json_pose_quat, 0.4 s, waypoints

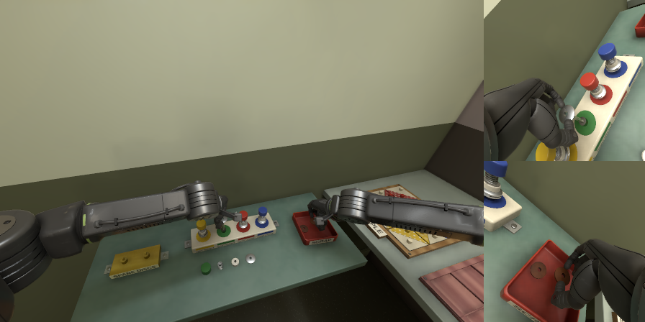R 467 -365 795, 0 0 -100, 100 -10 0, 14, tips 13 20 90, 14 56 92, 5 37 57, -8 35 51, -18 34 46. L 520 -69 842, 0 0 -100, -92 40 0, 13, tips 14 -21 91, 15 -56 92, 5 -37 54, -8 -35 49, -18 -34 44. Base. Camera 139 -26 1317, 80 -22 -56, -27 -96 0
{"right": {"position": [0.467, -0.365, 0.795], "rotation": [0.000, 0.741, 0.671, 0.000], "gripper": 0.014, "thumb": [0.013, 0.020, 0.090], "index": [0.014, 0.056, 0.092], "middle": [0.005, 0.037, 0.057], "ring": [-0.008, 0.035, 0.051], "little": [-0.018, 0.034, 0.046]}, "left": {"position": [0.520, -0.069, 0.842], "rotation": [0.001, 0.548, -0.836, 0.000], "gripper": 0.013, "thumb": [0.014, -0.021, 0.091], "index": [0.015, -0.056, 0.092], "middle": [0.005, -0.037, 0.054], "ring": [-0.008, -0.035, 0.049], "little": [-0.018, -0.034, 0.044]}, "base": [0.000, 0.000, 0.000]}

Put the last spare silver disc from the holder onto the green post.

{"right": {"gripper": 0.011, "thumb": [0.013, 0.022, 0.090], "index": [0.015, 0.053, 0.091], "ring": [-0.009, 0.035, 0.050], "little": [-0.017, 0.034, 0.046]}, "left": {"position": [0.521, -0.069, 0.830], "gripper": 0.000, "thumb": [0.015, -0.023, 0.089], "index": [0.016, -0.051, 0.090]}}
